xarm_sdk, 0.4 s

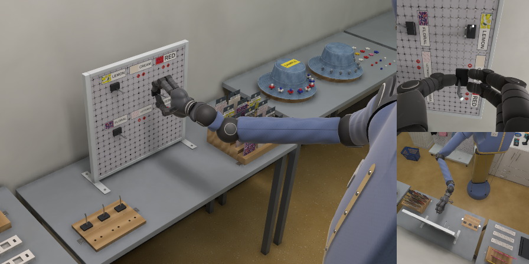R 878 -662 1163, 89 -44 -7, 7 -3 100, 20, tips 0 -24 159, 15 19 160, -15 19 160. Base. Camera 221 834 2076, 26 -79 -56, -94 -34 5
arm.set_servo_cartesian([877.7, -661.8, 1162.5, 94.2, 0.1, 63.8])
arm.set_gripper_position(113)
arm.move_thumb(0.0, -23.9, 159.1)
arm.move_index(15.2, 18.8, 160.3)
arm.move_middle(-15.2, 18.9, 160.1)
base.move(0.0, 0.0, 0.0)

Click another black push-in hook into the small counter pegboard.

arm.set_servo_cartesian([926.0, -700.7, 1178.4, 90.3, 0.2, 63.3])
arm.set_gripper_position(30)
arm.move_thumb(0.0, -20.5, 157.6)
arm.move_index(15.2, 16.7, 159.7)
arm.move_middle(-15.2, 16.9, 159.1)
base.move(0.1, 0.0, 0.0)
